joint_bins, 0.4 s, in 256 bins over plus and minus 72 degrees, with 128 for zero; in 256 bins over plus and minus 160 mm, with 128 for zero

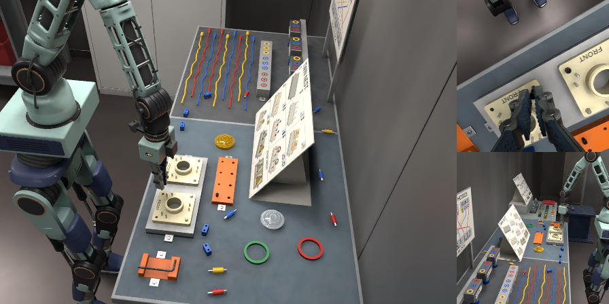R joints 2 25 -18 132 18 25 -20, 360 -114 96, 0 0 -100, 25 97 0, 8. Torso joints 452. Base. Camera 589 -889 1001, -4 71 -70, 99 9 4

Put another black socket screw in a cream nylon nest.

129 131 130 128 130 125 127 0 128 128 128 128
